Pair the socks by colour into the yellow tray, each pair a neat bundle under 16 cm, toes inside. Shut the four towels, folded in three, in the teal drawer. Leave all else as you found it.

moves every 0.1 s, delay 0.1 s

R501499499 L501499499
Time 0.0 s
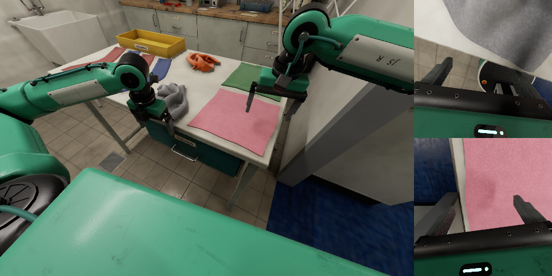C553 R547577331500600499405500532110e627535285 L452600336500600500595500469110e364561317 E518552

R500498499 L501497499
R500494499e500495501 L500493499e501495501
R501488499e500489500 L500488499e501489501
R501483498e500485500 L501484498e501484501
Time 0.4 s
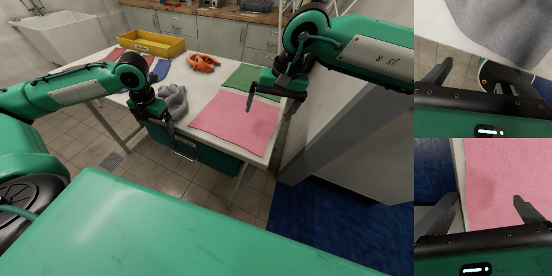C553 R547577331500600499405500532110e627534285 L452599336500600500595500469110e364561317 E518552

R500479498e500482501 L501479498e501482501
R500474499e499478501 L500474499e501478502
R501474499e499478500 L500474499e502479502
R501479499e500481500 L501478499e501481502
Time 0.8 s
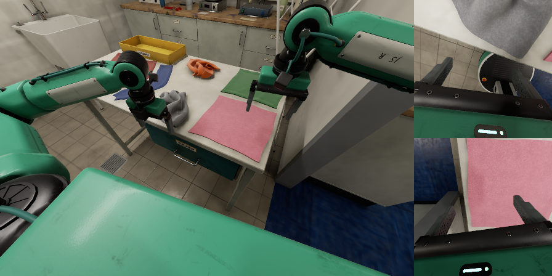C553 R547575331500600499405500532110e627533285 L452598336500600500595500469110e364561317 E518552

R501481499e500483501 L501481499e501482501
R500480499e500482501 L500480499e501480501
R500479498e500480500 L500479499e501480501
R501480498e500481500 L501480499e501481501
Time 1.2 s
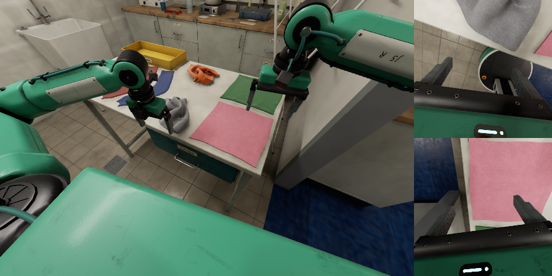C553 R547575331500600499405500532110e627534285 L452598336500600500595500469110e364561317 E518552

R501480499e500482501 L501479499e501481502
R501479499e500481501 L501478499e501480501
R500478499e500480501 L500478498e501479501
R500477498e500479500 L500477498e501479501
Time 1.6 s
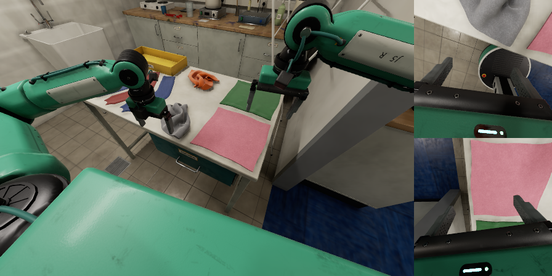C553 R547576331500600499405500532110e627534285 L452598336500600500595500469110e364561317 E518552

R501478498e500480500 L500478499e501480501
R501480499e500481500 L501480499e501481501
R501481499e500482501 L501480499e501481502
R500479499e500481501 L501479499e501481501
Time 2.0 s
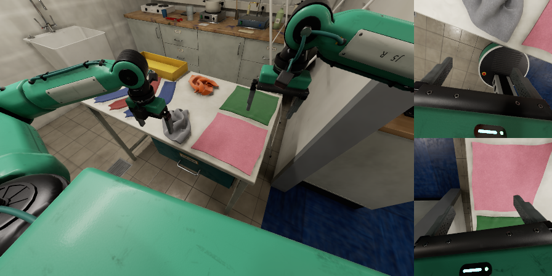C553 R547576331500600499405500532110e627534285 L452598336500600500595500469110e364561317 E518552

R500477498e500479500 L501477498e501479501
R501479498e500481500 L500479498e501480501
R501484498e500484500 L500483499e501482501
R501489499e500487501 L501488499e501486501
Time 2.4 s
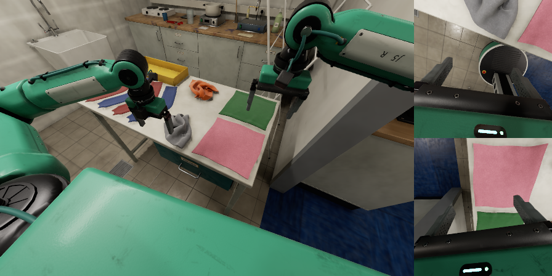C552 R547576331500600499405500532110e627534285 L452598336500600500595500469110e364561317 E518552

R501494499e500493501 Le502492500
hold
hold
hold
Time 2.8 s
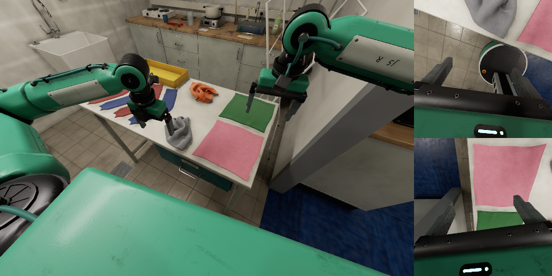C553 R547577331500600499405500532110e627535285 L452600336500600500595500469110e364561317 E518552

hold
hold
E512499
E539496
E571492
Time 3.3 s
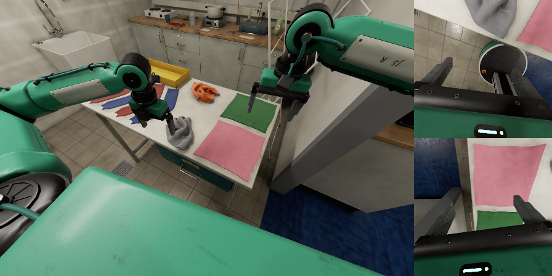C552 R553577328500600499407500537110e630535278 L458600338500600500593500464110e369561324 E521552

E594489
E598489
E581491
hold
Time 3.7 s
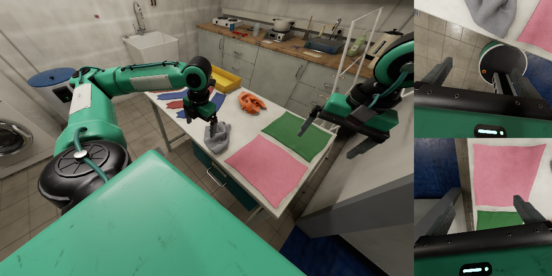C550 R586578299499600499428500570110e638535223 L503601345500600500572500431110e415562367 E544549

hold
hold
hold
hold
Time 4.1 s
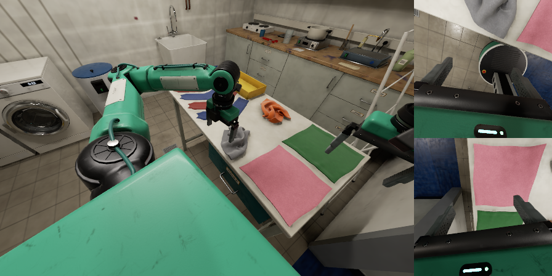C549 R591578292499600499434500575110e637536212 L512601344500600500566500425110e426563373 E549549

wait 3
B500504500
B501509499
B502515498
R498499501 B503521497
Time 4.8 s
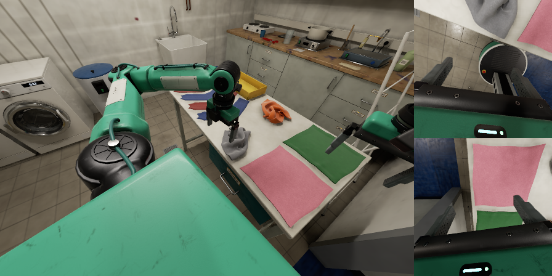C549 R591578292499600499434500575110e636536214 L512601344500600500566501425110e425563374 E549549

B504526496
B505531496
B505537496
B505542495
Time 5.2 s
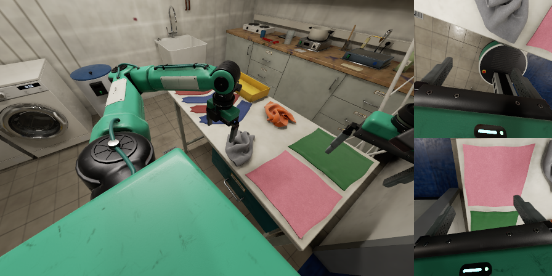C549 R591578292499600499434500575110e635536214 L512601344500600500566500425110e425563375 E549549

L498499500 B506546494
B507550494
B507554494
B508557493
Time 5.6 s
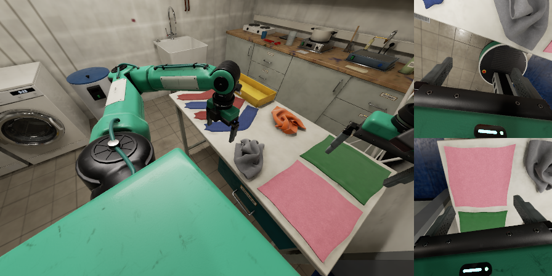C549 R591578292499600499434500575110e635536215 L512601344500600500566500425110e424562376 E549549

B509560492
B509564492
B509566492
B509568491
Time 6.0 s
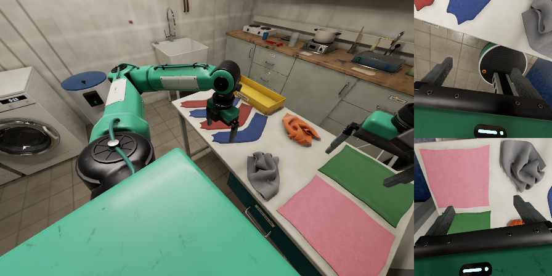C549 R591578292499600499434500575110e635536215 L512601344500600500566500425110e424562376 E549549

B510570491
B510570491
B510572491
B510572491
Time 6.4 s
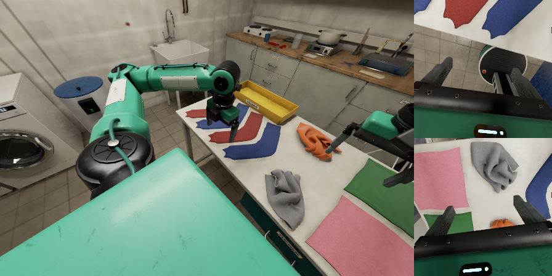C549 R591578292499600499434500575110e635536215 L512601344500600500566500425110e424562377 E549549

B510571492
B510570492
B509569491
B509567491
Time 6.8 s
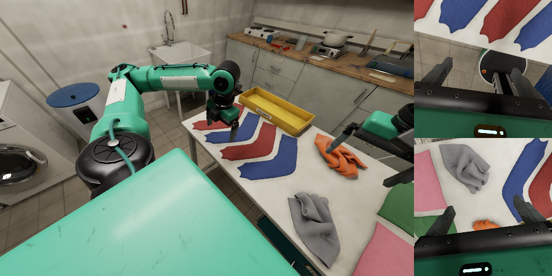C549 R591578292499600499434500575110e635536215 L512601344500600500566500425110e425562376 E549549

B509565492
B509563493
B508559493
B508556493
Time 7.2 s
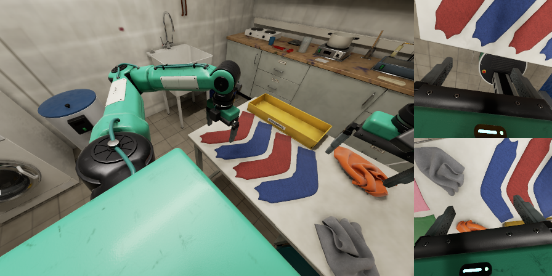C549 R592578292499600499434500575110e635536214 L512601344500600500566500425110e425562375 E549549

B507552493
B506548494
B506544495
B506539495
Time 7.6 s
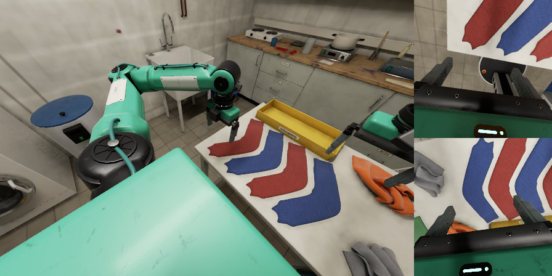C549 R592578292499600499434500575110e636536213 L512601344500600500566500425110e425562375 E549549

B505534495
B504529496
B503524497
B502518498
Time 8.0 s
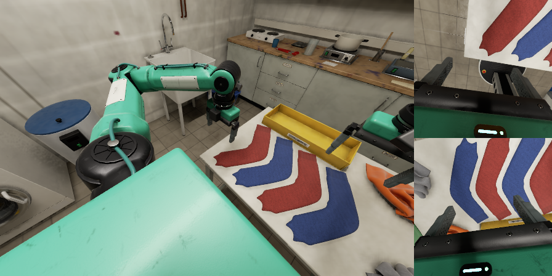C549 R592578292499600499434500575110e637536212 L512601344500600500566500425110e426562373 E549549

B501512499
B501507499
hold
hold
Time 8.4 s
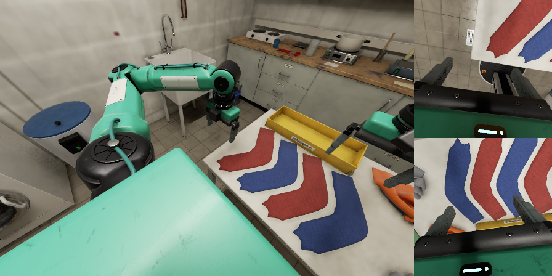C549 R592578292499600499434500575110e637536212 L512601344500600500566500425110e427562373 E549549

hold
hold
hold
E494501
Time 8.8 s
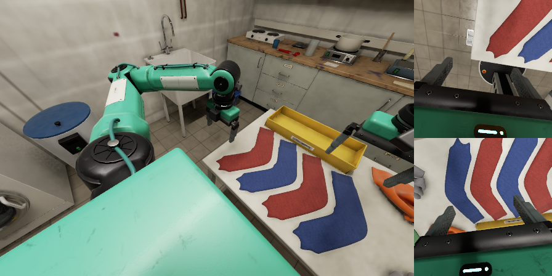C549 R591578292499600499434500575110e637536212 L512601344500600500566500425110e426562373 E549549

E473502
E441504
E408505
E384507
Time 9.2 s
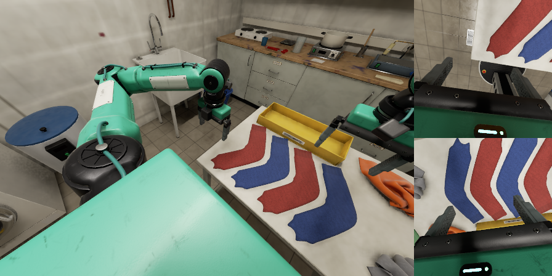C550 R581578306499600499424500564110e638535233 L494600345500600500577500436110e405562360 E540549

E374507
E380507
E402506
E435504
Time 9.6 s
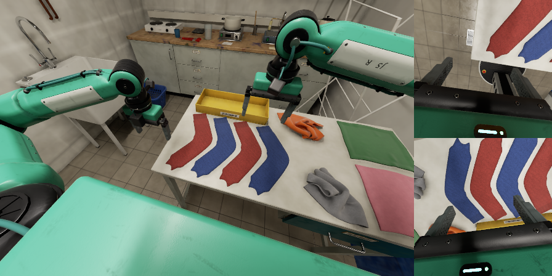C551 R531577337500600499401500517110e617535304 L437600327500600500599500484110e352562295 E510551

hold
hold
hold
hold
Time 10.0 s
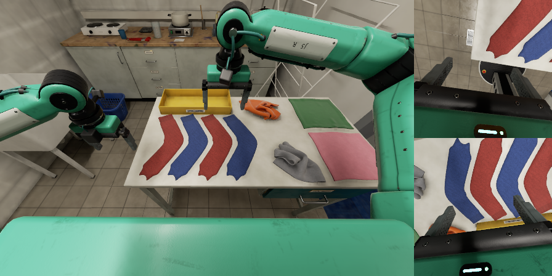C552 R513577341500600499400500500110e603535322 L422600316500600500600500500110e343561270 E500552

hold
hold
R510502501500503500460
R519504504500507500460
R529507506500510500460
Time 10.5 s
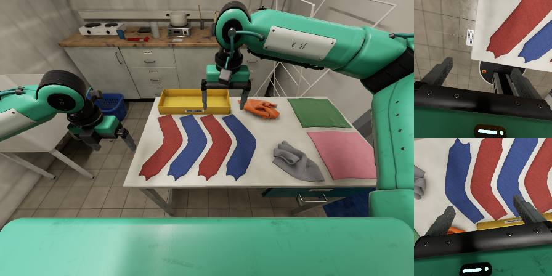C552 R516578342500600499400500504094e607536321 L421600315500600500600500500110e344561270 E500552

R536510508500513500477
R538511509500514500500
R538510509501514500500
R538510509501514500500e527506482
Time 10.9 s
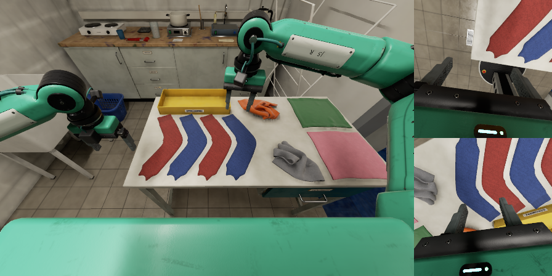C552 R531583346500600499403500523060e619540314 L421600315500600500600500500110e343561270 E500552

R538510508500515500500
R538510509500515500500
R538510509501514500500
R538510509500514500500
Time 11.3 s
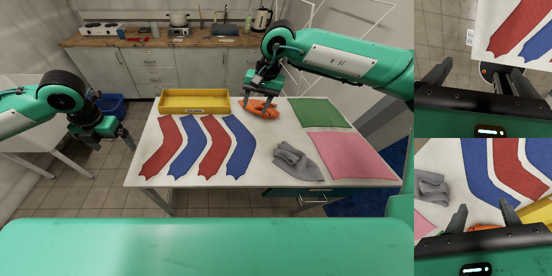C552 R548587350499600499411500545060e631543305 L421600316500600500600500500110e343561270 E500552

R538510509500514500500
R538510509501514499500
R536510509501514499500e516505483
R529508507500511500500e511501487
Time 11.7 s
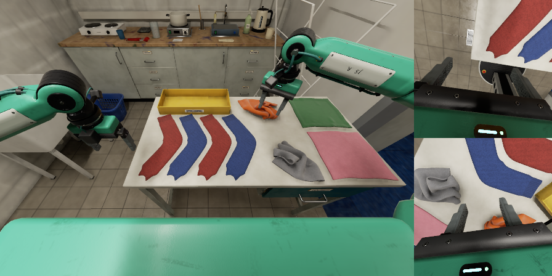C552 R564592355500600500422500563060e639546297 L421599316500600500600500500110e343561270 E500552

R521505504500508500500e507501491
R511502502e503504497
Re501503500
R500499499
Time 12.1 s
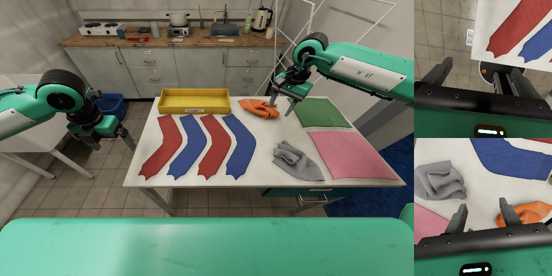C552 R572595357500600500429500570060e641547294 L421600316500600500600500500110e343561270 E500552

hold
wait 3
R500498498
hold
hold
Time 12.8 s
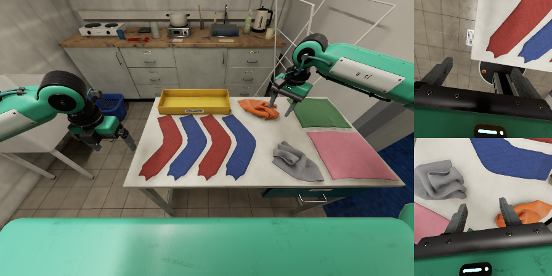C552 R572595356500600500429500570060e641547294 L421600316500600500600500500110e343562270 E500552

hold
R494502495500504500490 L508501506500503500460
R487504491500507500500 L516503514500506500460
R480507489500510500500 L524505522500509500460
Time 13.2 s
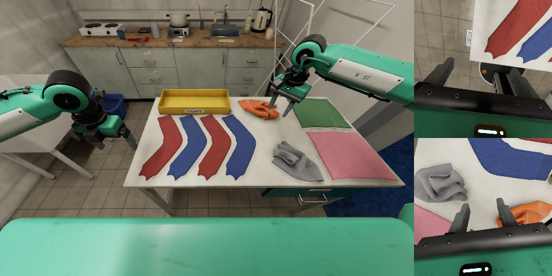C552 R569596355500600500433500574050e640548296 L425601319500600500600500496083e345563276 E500552

R474509485500514500500 L531506528500512500467
R471509483500515501500 L534507530500514500500
R471509483500515501500e488499513 L534507530501514500500
R471509483500515500500 L533506529501513500500
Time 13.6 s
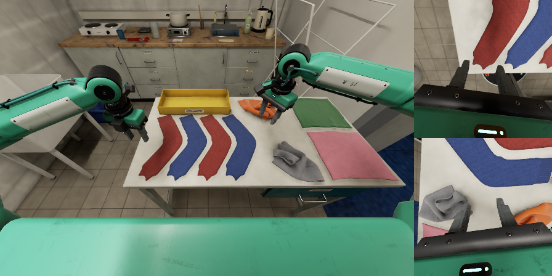C552 R557600348500600500451500587050e636548300 L439604332500600500597500476050e357567294 E500552

R471509483500515500500 L533506530501513500500
R471509483500515501500 L534507531501513499500
R471510483500515501500 L534507531500514499500
R471510483500515501500 L533507530500514500500e534502529
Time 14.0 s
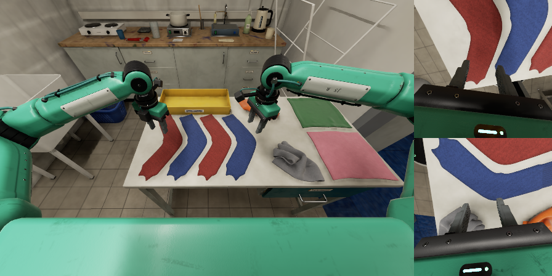C552 R543604341500600500473500596050e630548307 L454607346500600499590500456050e372570310 E500552

R471509483501515500500 L533506530501513500500e535501527
R471509483501515500500 L534506530501513500500e535500525
R471509483500514501500 L533507531501513499500
R471509483500514501500e478500516 L533506531501513499500
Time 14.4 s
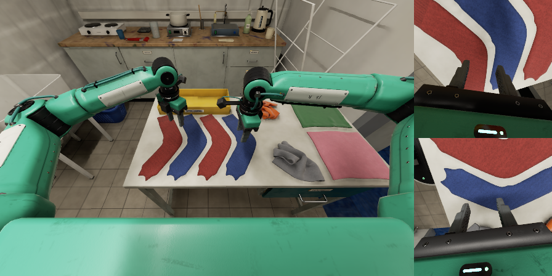C552 R531609334500600500495500600050e621549314 L469611360500600499579500439050e388570321 E500552

R471509483500515500500 L533506531501513500500
R471509483500515500500 L533506531501514500500
R471509483500515501500 L533507530501514499500
R471510483500515501500 L533508530501513499500
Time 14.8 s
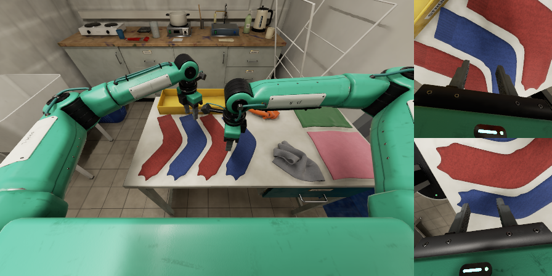C552 R517613327500600500519500598050e609550321 L484614374500600499564499423050e405570328 E500552

R472511484500515501500 L532509530501513499500
R475516486500513501500 L529514526501511500500
R478523488500511500500 L524522523501509500500
R482532490500509500500 L519531519501507499500e530509503
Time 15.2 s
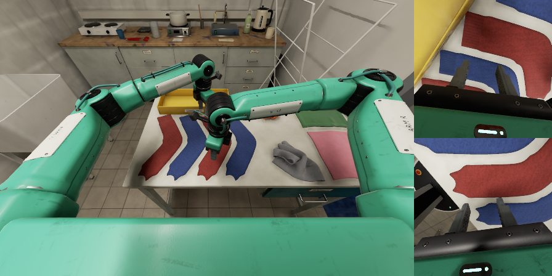C552 R506621321500600500538500592050e597555327 L497621386499600499550499413050e423571332 E500552

R486536492500507500500 L515536515501505499500
R490531494500506501500 L511531511502504500500
R494522496501504501500 L507523507
R497511498 L503511503501501499500
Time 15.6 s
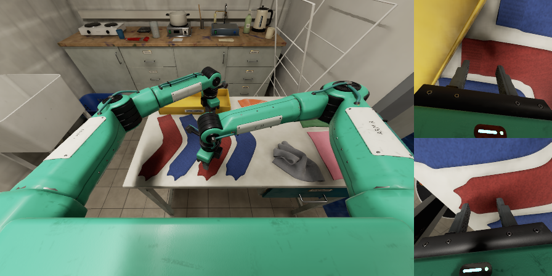C552 R502635318500600500547500588050e592564328 L502635392499600500545500410050e432576332 E500552

R498503498500500500500
hold
hold
hold
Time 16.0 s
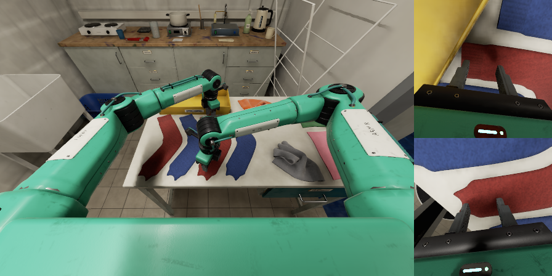C552 R501636318500600500547500588050e592564329 L503636392500600500544500410050e432577332 E500552

hold
L499499498
L499498498
hold
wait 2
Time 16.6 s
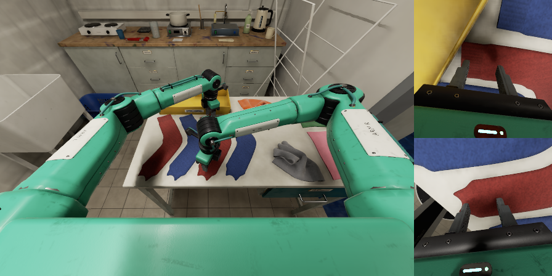C552 R501636318500600500547500588050e592564329 L503635392500600500544500410050e432577332 E500552

R500504498 L498504498
R500508497 L496509498
R499510496 L496511498
R499509496 L496509499500500501500
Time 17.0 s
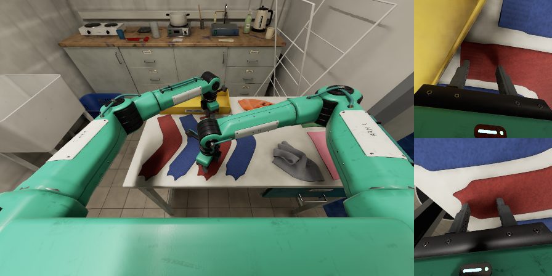C552 R501639317500600500547500588050e591566329 L502639391500600500544500410050e431579332 E500552

R499505497 L497505499
R500501498
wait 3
R500500499 L500500499
R500502499 L500501499
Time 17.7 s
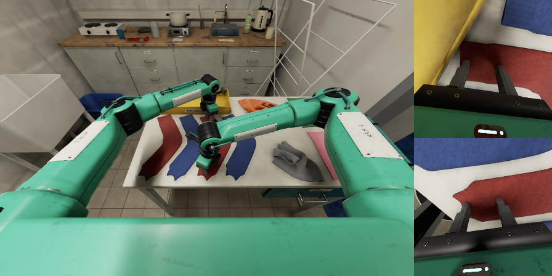C552 R501640317500600500547500588050e591567329 L501641392499600500544500410050e431579331 E500552

R499502499 L500502498
R499502499 L500502498
R500502499 L499502499
R500502499 L500502499
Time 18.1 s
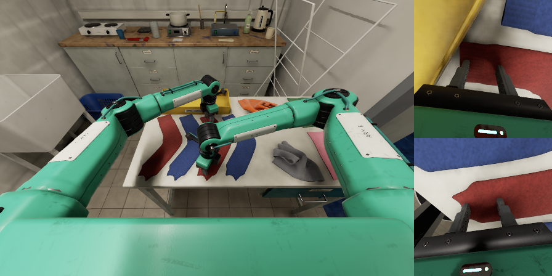C552 R501642317500600500547500588050e591568329 L501642391499600500544500410050e431580331 E500552

L500502499
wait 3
R500501499
R500502499
hold
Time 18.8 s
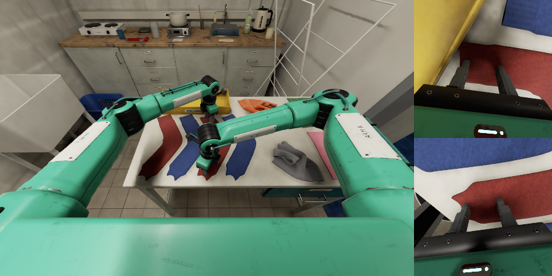C552 R501642317500600500547500588050e591569329 L501642392499600500544501410050e431580332 E500552

L500503499
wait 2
R500502500500500500497 L500502498499500500497
R501502502 L501502496
R502502503500500499497 L502502495500500499497
R503502504 L502503494
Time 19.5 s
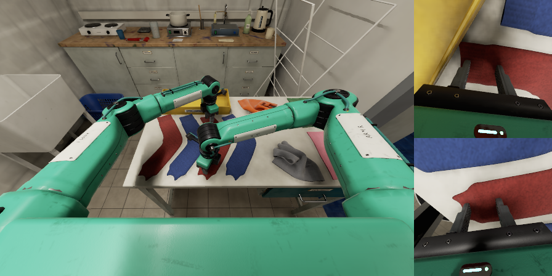C552 R501642318500600500547500588045e591568329 L501642391500600500544500410045e431580332 E500552

R503502504500500500497 L501502494499500500497
R503502504 L501502494
R503501504501500500497 L502503494500500500497
R502502504 L502503494
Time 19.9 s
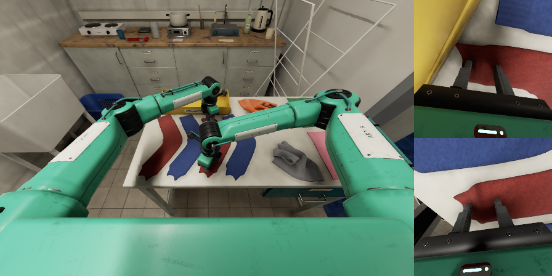C552 R502642320500600500546500589039e593568328 L502642389500600500544501410039e430581331 E500552

R502502504500501500497 L502502494499500500497
R503502504 L502502494
R503502504500500499497 L502503494499500500497
hold
